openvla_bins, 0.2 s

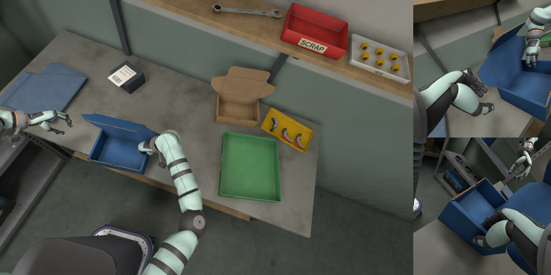R -256 70 878, -15 41 90, -96 -29 -3, 4, tips 13 30 105, 19 46 106, 3 47 106. L -534 -35 768, 30 49 82, -58 78 -25, 24, tips 13 -21 105, 18 -57 105, 3 -58 105. Base. Camera 1757, 15 -41 -90

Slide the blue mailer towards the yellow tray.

128 128 128 128 128 128 0 128 128 128 128 128 128 128 128 128 128 128 128 128 128 128 76 128 128 128 128 128 128 128 128 128 134 89 136
